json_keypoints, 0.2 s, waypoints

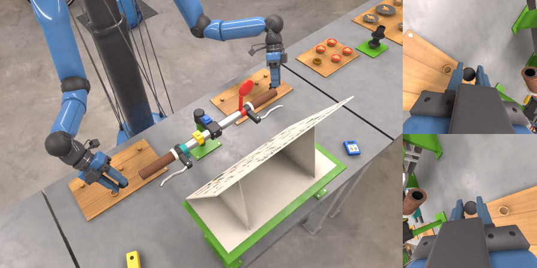R 617 -342 108, 55 38 -75, -21 -80 -56, 29. L 604 371 107, 49 -29 -82, 41 -76 51, 29. Base. Camera 1190 -371 973, -52 33 -79, 60 80 -6
{"right": {"points": [552.0, -387.0, 198.1, 622.4, -322.1, 121.9, 612.4, -361.3, 94.8]}, "left": {"points": [544.9, 405.9, 205.6, 614.1, 352.6, 119.8, 594.1, 389.6, 94.6]}, "base": [0.0, 0.0, 0.000]}

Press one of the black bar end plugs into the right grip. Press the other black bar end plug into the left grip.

{"right": {"points": [561.0, -400.4, 198.1, 628.6, -334.3, 123.6, 624.3, -348.3, 109.9]}, "left": {"points": [556.7, 416.7, 207.9, 620.0, 360.2, 122.5, 611.5, 373.2, 109.9]}, "base": [-0.1, 0.2, 0.000]}
